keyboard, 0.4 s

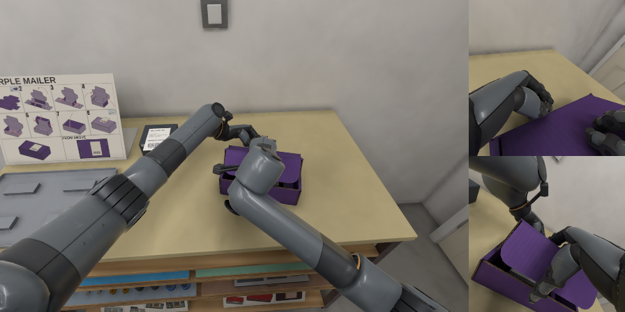R 64 477 451, 5 96 29, 19 -30 94, 96, tips 16 -16 121, 29 104 124, 6 107 125, -18 108 121. L 85 536 577, 69 59 -42, -41 -16 -90, 0, tips 16 -44 122, 24 -55 125, 6 -52 125, -13 -52 121. Base. Camera 1443, 0 70 71, 100 0 0

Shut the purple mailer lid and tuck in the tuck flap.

R> d4 f2 w19 k2 x1 thumb 0 3 1 L> thumb 0 2 -1 middle 0 -1 0
